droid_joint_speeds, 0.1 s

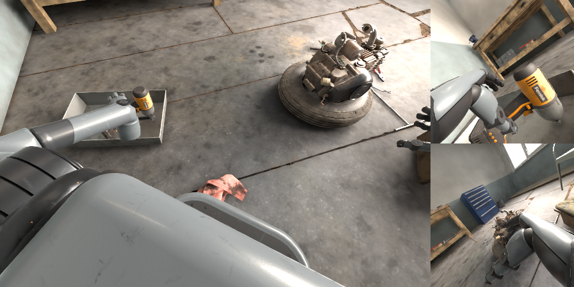R joints -23 78 -2 122 20 4 122, 540 -288 410, 38 86 -33, 92 -38 9, 96, tips 17 -13 122, 29 106 123, 6 107 125, -18 107 121. L joints -20 68 -10 102 160 64 -70, 430 616 155, 33 49 -80, -41 -70 -59, 86, tips 17 4 123, 28 -98 125, 6 -98 124, -17 -98 121. Torso joints 18. Camera 111 30 757, 46 22 -86, 44 -90 0

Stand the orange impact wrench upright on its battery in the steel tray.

[0.00, 0.00, 0.00, 0.00, 0.00, 0.00, 0.00, 0.00, 0.000, 0.000, 0.000, 0.000, 0.000, 0.000, 0.000, 0.000, 0.000, 0.000, 0.000, 0.000, 0.06, -0.05, -0.04, -0.12, -0.05, -0.07, 0.02, 0.11, 0.000, 0.000, 0.000, 0.000, 0.000, 0.000, 0.000, 0.000, 0.000, 0.000, 0.000, 0.000, 0.000]
